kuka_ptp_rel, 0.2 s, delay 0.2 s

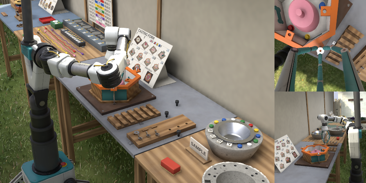R joints 106 73 -85 124 -78 102 -36, 367 -269 158, 0 0 -100, -3 -100 0, 22, tips 0 -16 199, 14 9 199, -17 10 199. Torso joints 308. Base. Camera -581 -1978 1138, 48 74 -47, 84 -55 -1

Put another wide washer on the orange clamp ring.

PTP_REL {A1 -0.36, A2 -0.17, A3 -0.18, A4 -0.01, A5 -0.37, A6 -0.38, A7 0.07}
GRIP(7.2)
